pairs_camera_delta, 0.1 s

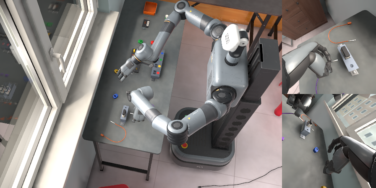R -110 -92 1976, -41 47 78, -60 51 -62, 17, tips 17 21 108, 25 64 109, 6 44 75, -13 40 67. L -32 122 1923, -15 12 98, 10 -99 13, 0, tips 17 -38 108, 24 -52 109, 6 -44 67, -13 -41 60. Base. Camera 1776, 3 -49 -87

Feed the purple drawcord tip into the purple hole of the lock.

R: position x=+0 y=+0 z=+0 grip=-10 thumb thumb_x=+1 thumb_y=+9 thumb_z=+0 index index_x=-1 index_y=-1 index_z=+0 middle middle_x=+0 middle_y=+0 middle_z=+0 ring ring_x=+0 ring_y=+0 ring_z=+0 | L: position x=-13 y=-4 z=+1 rotation rx=+0.4 ry=+0.0 rz=+0.4 thumb thumb_x=+0 thumb_y=-3 thumb_z=-1 index index_x=+0 index_y=+3 index_z=-2 middle middle_x=+0 middle_y=+0 middle_z=+0 ring ring_x=+0 ring_y=+0 ring_z=+0 | base forward=+0 left=+0 turn_left=+0.0
